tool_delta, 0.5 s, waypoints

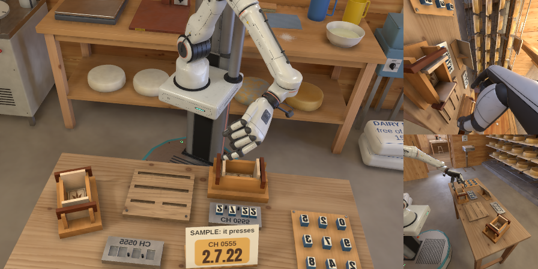R 138 882 956, -76 65 5, -6 -1 -100, 64, tips 21 8 177, 21 125 178, 9 62 102, -14 57 88, -31 56 79. Base. Camera 1074, 4 66 75, 100 -6 0

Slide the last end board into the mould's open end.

R457450478501499500499t500501500i500499500m500499503r500500505l501499505 B500500500
